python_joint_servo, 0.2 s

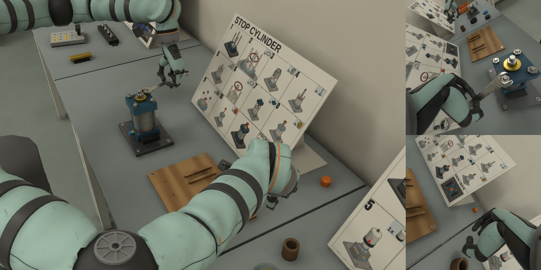R joints 63 77 -62 90 94 -49 24, 584 -344 108, 0 0 -100, 94 34 0, 6, tips 15 26 91, 15 53 92, 6 36 62. L joints 76 43 -57 72 122 -98 6, 555 144 121, -28 24 -93, -34 88 33, 3, tips 14 -27 91, 16 -47 91, 5 -38 53. Torso joints 235. Camera 221 -711 687, 36 68 -64, 88 -47 0
right.servo_j([1.095, 1.336, -1.086, 1.577, 1.641, -0.861, 0.423])
right.gripper.move(0.006)
right.move_thumb(0.015, 0.026, 0.091)
right.move_index(0.015, 0.053, 0.092)
right.move_middle(0.006, 0.036, 0.062)
left.servo_j([1.322, 0.757, -0.988, 1.256, 2.128, -1.706, 0.107])
left.gripper.move(0.003)
left.move_thumb(0.014, -0.027, 0.091)
left.move_index(0.016, -0.047, 0.091)
left.move_middle(0.005, -0.038, 0.053)
torso.move(0.235)

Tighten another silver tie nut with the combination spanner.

right.servo_j([1.094, 1.337, -1.085, 1.580, 1.640, -0.860, 0.424])
right.move_thumb(0.015, 0.025, 0.090)
right.move_middle(0.006, 0.036, 0.063)
left.servo_j([1.322, 0.751, -0.983, 1.254, 2.129, -1.711, 0.080])
left.gripper.move(0.000)
left.move_thumb(0.015, -0.033, 0.087)
left.move_index(0.016, -0.043, 0.089)
